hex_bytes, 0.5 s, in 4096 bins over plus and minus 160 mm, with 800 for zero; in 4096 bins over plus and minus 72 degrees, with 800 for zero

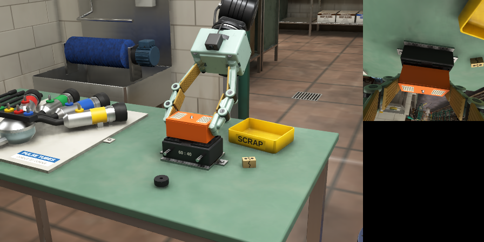R 11 335 903, -38 61 -70, 88 0 -48, 99. Camera 424, -1 35 94, 100 4 0

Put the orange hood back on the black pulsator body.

8568028468008008007EB
